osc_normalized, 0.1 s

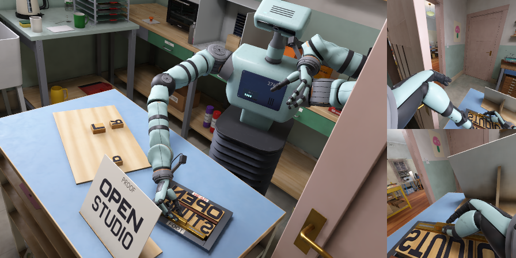R 699 -25 47, 10 83 -54, 99 -12 0, 1, tips 14 30 105, 13 49 106, 6 38 53. L 459 121 412, 52 -51 -69, -76 -64 -10, 81, tips 13 10 103, 18 -89 104, 3 -89 105. Base. Camera 1283 205 771, -78 -31 -55, -45 88 15

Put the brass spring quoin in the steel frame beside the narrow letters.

[-0.009, 0.001, -0.003, -0.006, 0.005, 0.005, 1.00, 0.000, 0.000, 0.000, 0.000, 0.000, 0.000, 0.000, 0.000, 0.000, 0.000, 0.000, 0.000, 0.000, 0.000, 0.000, -1.00, 0.000, 0.000, 0.000, 0.000, 0.000, 0.000, 0.000, 0.000, 0.000, 0.000, 0.000, 0.000]
